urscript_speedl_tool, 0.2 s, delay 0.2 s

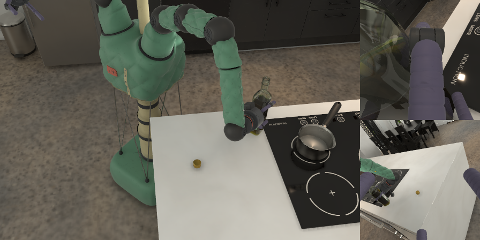R -503 575 1058, 66 16 -73, -73 -9 -68, 102. L 340 979 978, 61 29 74, 77 0 -64, 96. Camera 1100, 0 73 68, 100 1 0

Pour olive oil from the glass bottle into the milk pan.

speedl(in_tool([-0.001, 0.002, -0.001, 0.00, 0.00, 0.00]), a=5) # right
rq_move(0) # right
speedl(in_tool([0.000, 0.000, 0.000, 0.00, 0.00, 0.00]), a=5) # left
rq_move(66) # left
